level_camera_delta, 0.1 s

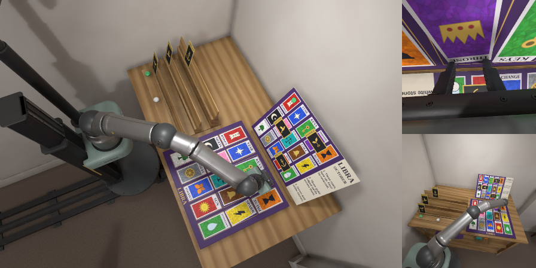R 298 1032 217, 57 76 31, -48 0 88, 42. Camera 1860, 0 92 38, 100 0 0

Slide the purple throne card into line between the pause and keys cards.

R502502500500502501500
